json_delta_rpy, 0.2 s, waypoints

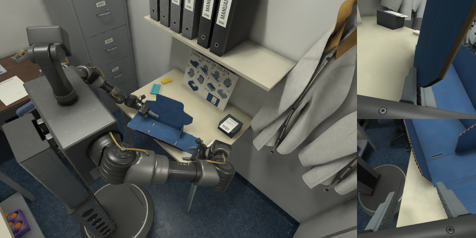R 479 -196 58, -26 70 -67, 94 35 0, 66. L 518 146 65, 40 -89 -20, -91 -41 0, 3. Base. Camera -15 -596 1138, 45 45 -77, 75 -65 5

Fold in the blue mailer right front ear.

{"right": {"position": {"x": -40.1, "y": 7.3, "z": -7.8}, "rotation": {"roll": -0.1, "pitch": 0.3, "yaw": -1.7}}, "left": {"position": {"x": 0.9, "y": 0.6, "z": -1.3}, "rotation": {"roll": 0.0, "pitch": 0.6, "yaw": 0.1}, "grip": 0.00}}
